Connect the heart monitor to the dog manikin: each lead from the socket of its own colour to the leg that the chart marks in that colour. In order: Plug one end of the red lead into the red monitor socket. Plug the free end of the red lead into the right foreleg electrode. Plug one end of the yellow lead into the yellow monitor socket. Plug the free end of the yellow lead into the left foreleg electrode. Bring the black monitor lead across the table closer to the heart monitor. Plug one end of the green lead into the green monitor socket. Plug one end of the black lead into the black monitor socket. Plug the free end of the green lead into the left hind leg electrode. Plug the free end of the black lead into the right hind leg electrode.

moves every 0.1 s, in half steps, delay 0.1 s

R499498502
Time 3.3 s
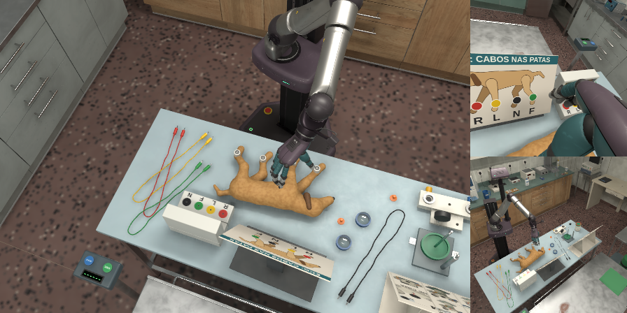C562 R521813402514596476412500452096t515488623i521606624m504606625r487607622l472604602e562743513

Rm500498500
Ri498500500m500481499r500489501l500498501
Ri496500500m500456485r500458494l502476507
Ri495500500m502445462r502437467l506446496
R499498504m502459456r503449447l507439468
Ri498500500m502482469r502477457l505461455
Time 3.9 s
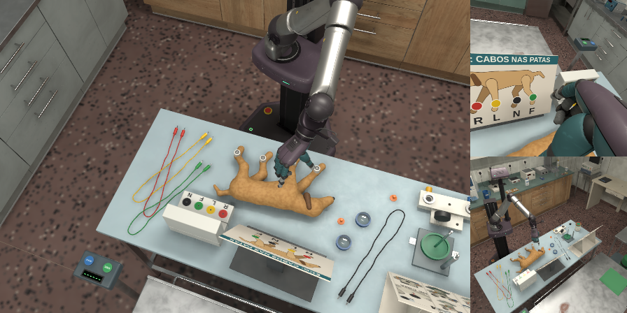C562 R521813402513596476412500452073t515488623i516605624m505548591r489543591l477550598e562743513

Rl501489465
Rm500499494r500500496l500500486
Rm500500495r500500498l501500497
R478502517500492500500r500500498l501500498
R447508539498480499500r500500498
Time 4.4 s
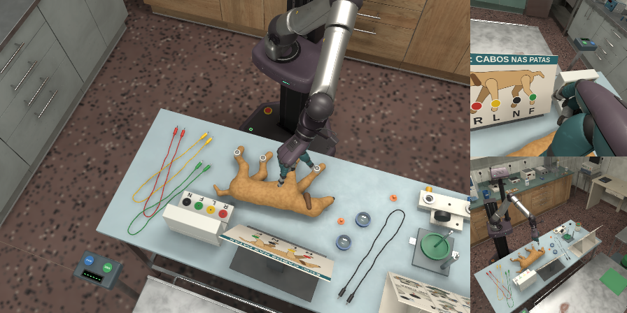C562 R520814402514596476413500451072t515488623i515605624m506543574r490539569l479538563e561743513

R414516560498468499500r500500498
R395522573499458498500r500500498l500500498
R392524577499454498500
R397522574498450499500e352444542
R402520571498450499500r500501499l500501499e366460538
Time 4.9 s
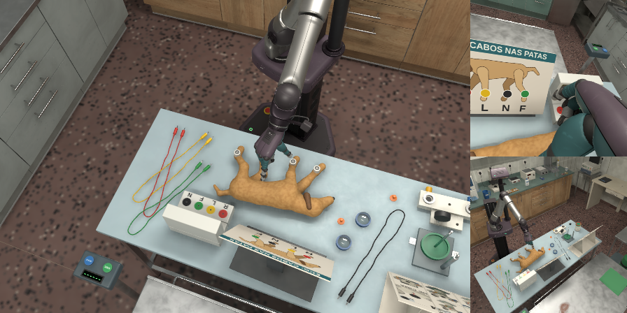C562 R502818415521596480429501430072t515488623i515605624m506543574r490539567l479538560e538730521

R407518567498448499500e385474529
R410516563498448499500e401484519
R414516560498448499500
R414516558498448499500
R417516557498448499500
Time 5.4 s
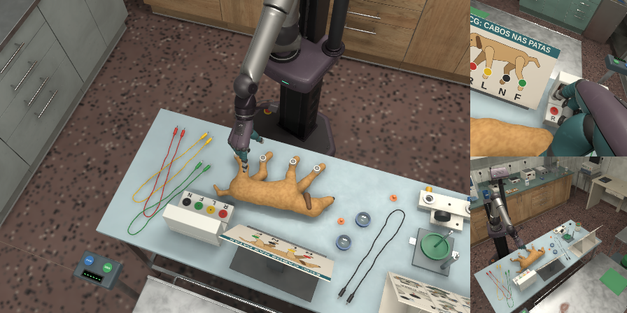C562 R485822428527595488457501410072t515488623i515606624m506543574r490540566l479539559e518726524

R417518555496448499500
R419518555496448499500
R422520554498448499500
R423520555498448499500
R426524553501450498500
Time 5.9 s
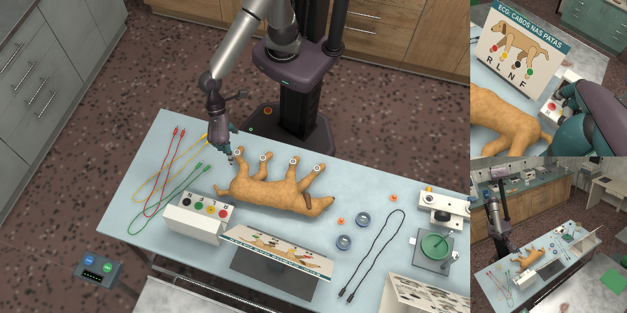C562 R469826438530595498492500400072t515488623i515606624m506543574r490540566l479539559e505729519

R426526553501450498500
R426528553501450498500e428542454
R427528551501448498500
R428530552501448498500
R428532552501450498500
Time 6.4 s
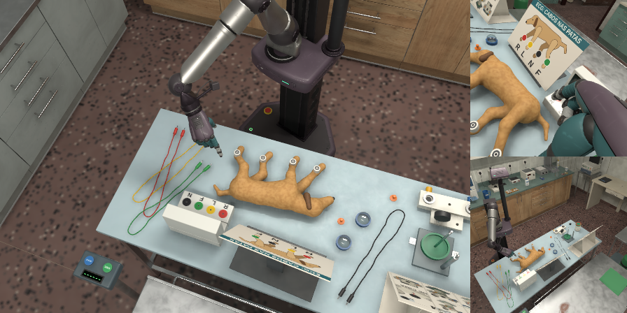C562 R454832448530595509527500404072t515488623i515606624m506543574r490540566l479539559e491737510

R429536550501450498500
R429538550501450498500t500501500i500499500
R431542551501450498500t500512501i500489501
R431544551501450498500t500512501i500488501
R431548551501450498500t500513500
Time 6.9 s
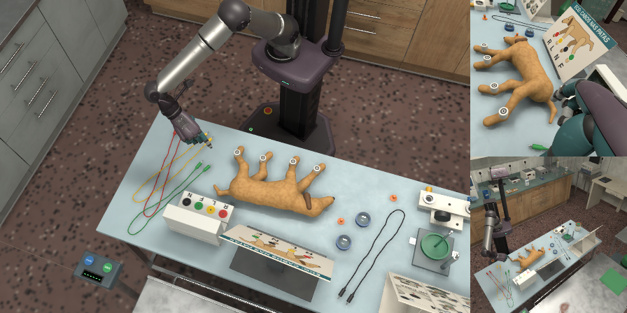C562 R440839459526595519558500418057t515497624i516596625m506543574r490540566l479539559e475749505

R431552551501448498500t500506500i500494499e431580473
R431558551501448498500t500504500i500495501
R430562552502448499500i500497499
R430568554502450499500t498501499
R429574556502450501500
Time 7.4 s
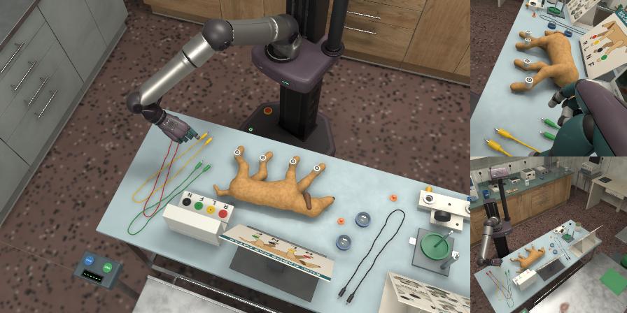C562 R425851469519594528583500444046t515504624i516589624m506543574r490540566l479539559e461765501

R429584558502450501500i499501500
R430592561502452501500t500499500
R441592558502458501500t501500500
R458586552500470500500t502500500
R474564538500482500500
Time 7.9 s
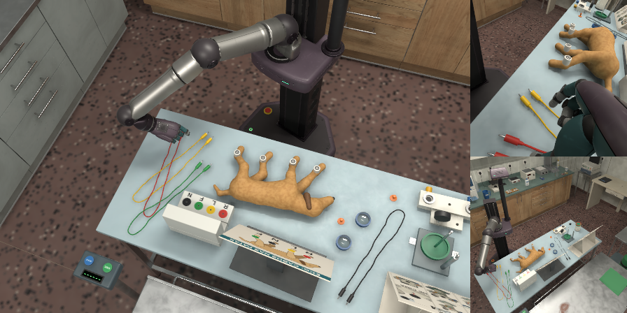C562 R412869480510594533596500472047t514504623i515590624m506543574r490540566l479539559e451784501

R487538523
hold
hold
hold
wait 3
R504498501
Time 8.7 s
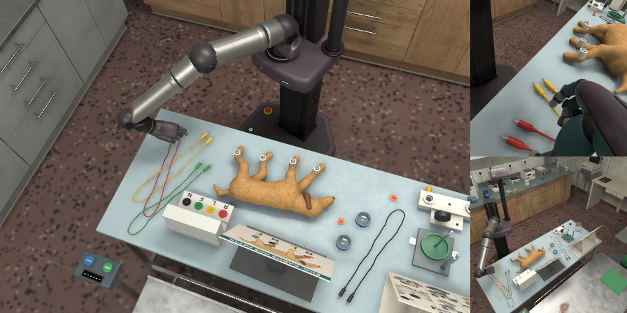C562 R410874483509594533597500475047t515504623i515590624m506543574r490540566l479539559e450788501

hold
hold
hold
R505500504501500498500
R524518511501502488500e497518497
R542536521502504478500e492530498
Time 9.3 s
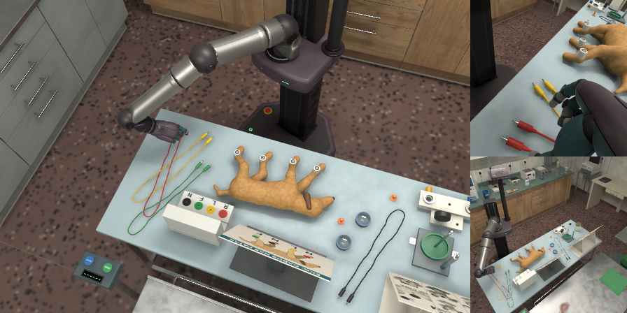C562 R411874483510594534597499475047t515504623i515590624m506543574r490540566l479539559e450788501

R551550523504506472500
R548550522504506474500
R537546517
R522538511
R507526506
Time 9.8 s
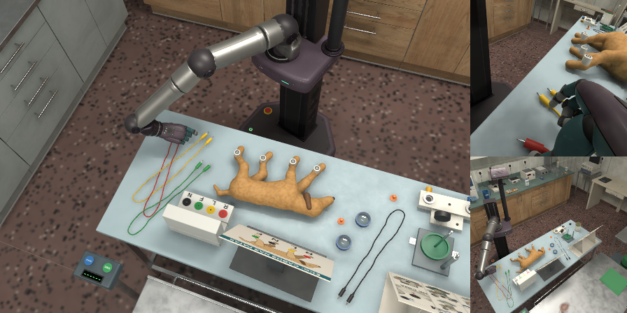C562 R420883487525590535595485472047t515504623i515590624m506543574r490540566l479539559e448794501

R493514504
R476504503
R463500504t498500500
R453500503t498499500
R451502504t498501498i500496495e473570534
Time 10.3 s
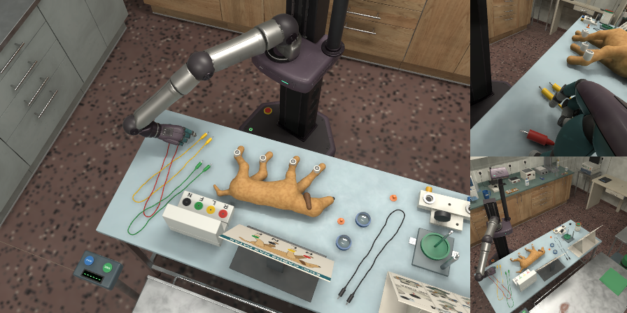C562 R415885487525590535595485472046t515506623i515590624m506543574r490540566l479539559e445801503

R470504504502500507500t500507492i501488483e483530522
R496510507504500514500t501510484i501489484
R519516508506500523500t501510486i501491490
R530524511507500525500t501509491i501490498
R525528514506500521500t501509497i501495500
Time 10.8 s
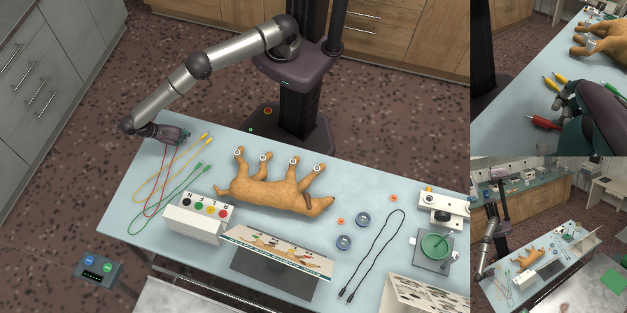C562 R413888488517591537596494471025t516518607i516573608m506543574r490540566l479539559e445798504

R516528515t501505499i501495500
R507520510
hold
hold
hold
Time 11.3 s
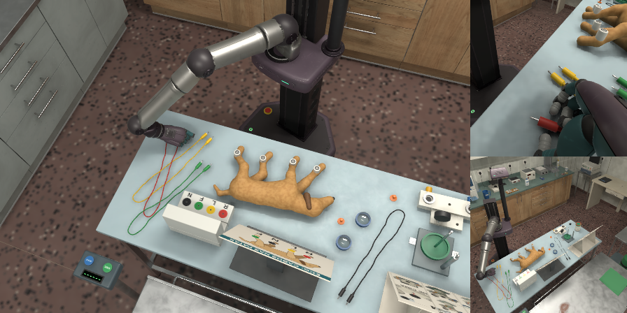C562 R415891490512591539596500471017t517523606i518569608m506543574r490540566l479539559e447795503

Rt500506500i500494500
Rt499497500i500498499
Rt500502499i501494498m500500498r500500498l500500499
Rt500506498i502491497m500500497r500500497l501500497
Rt500508499i502490497m500500497
Rt500508499i501492498m500500497r500500497l501501497
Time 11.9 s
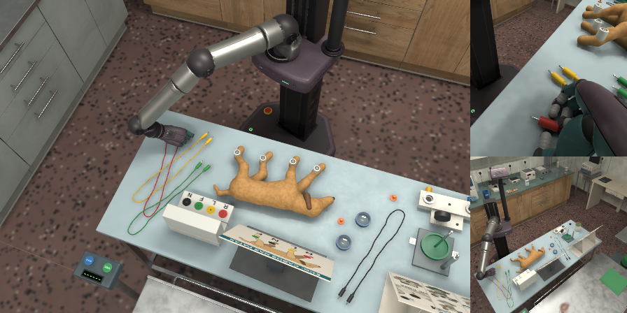C562 R415891490511591539596500471008t518528604i519560605m506543571r490540564l479539557e447795503

R503498503t500507499i500494499m500500497r500500497l501500498
Rt500506499i500495499m500500497l500500498
R501496502t500507498i501493498m500500497r500500497l500500498
R502492501t501508497i502492497m500500497l500500498
R502486501t500507497i502490496m500500497r500501497l500501498
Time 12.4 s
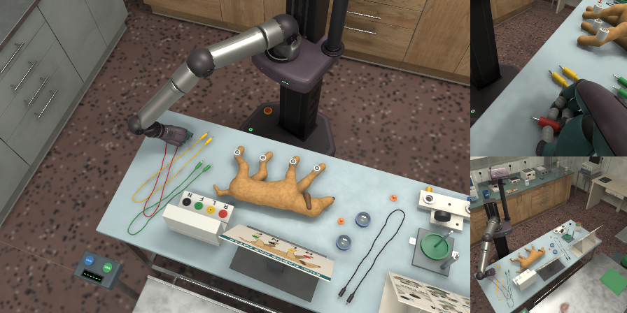C562 R415891490512591539596500471001t518534605i519557606m506543567r490540560l479540554e447795503

R502476501t500505498i501491496m500500497l500501498
R502466501t500502499i500494497m500501498r500501498
R502458501t500501499i500495497r500501498l500501499
R502456501m500502499l500501499
R501466502r499501499
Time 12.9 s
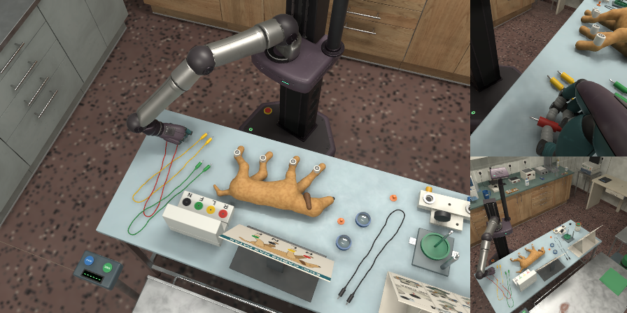C562 R415886490512591539596500471001t518534606i519556608m506544563r490541557l478541551e448790503

Rr499502499
hold
hold
hold
R508480486502496509500t499502498i501494496
R515462471505492518500t500505497i502492495
